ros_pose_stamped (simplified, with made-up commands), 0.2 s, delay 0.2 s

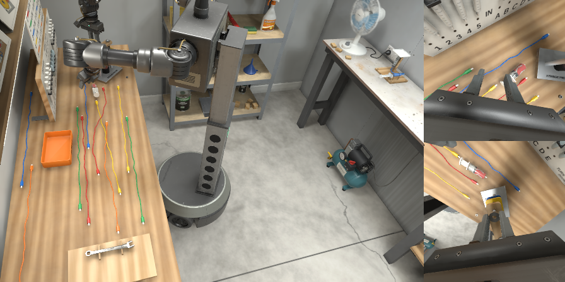R 634 -96 1090, 0 0 -100, 98 -17 0, 22. L 600 118 974, 45 -12 -88, -26 -97 0, 43. Base. Camera -222 1304 2050, 7 -68 -73, -97 -22 12
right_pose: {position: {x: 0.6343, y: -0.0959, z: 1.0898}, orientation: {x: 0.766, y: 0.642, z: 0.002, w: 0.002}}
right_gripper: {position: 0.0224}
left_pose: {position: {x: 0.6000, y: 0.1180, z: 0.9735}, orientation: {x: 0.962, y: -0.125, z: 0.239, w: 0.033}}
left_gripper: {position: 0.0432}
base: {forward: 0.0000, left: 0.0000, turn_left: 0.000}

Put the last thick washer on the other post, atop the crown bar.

right_pose: {position: {x: 0.6348, y: -0.0958, z: 1.0677}, orientation: {x: 0.767, y: 0.642, z: 0.002, w: 0.002}}
right_gripper: {position: 0.0145}
left_pose: {position: {x: 0.6000, y: 0.1180, z: 0.9733}, orientation: {x: 0.962, y: -0.125, z: 0.239, w: 0.033}}
base: {forward: 0.0001, left: 0.0000, turn_left: 0.000}
